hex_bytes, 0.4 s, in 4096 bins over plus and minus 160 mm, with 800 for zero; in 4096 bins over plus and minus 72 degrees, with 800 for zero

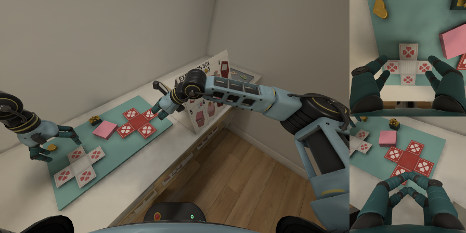R -75 366 346, -61 76 22, 34 0 94, 0, tips 19 -2 130, 19 7 131, -19 5 130, -19 -5 130. L -425 409 203, 0 100 0, 72 0 70, 80, tips 19 48 131, 19 -48 131, -19 -48 131, -19 48 131. Base. Camera 1315, 0 75 66, 100 0 0

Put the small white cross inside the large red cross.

7768058A7800800800FFF8008008008008008008008008008008008007FF7FE8CD800800800489800800800800800800800800800800800800800800800
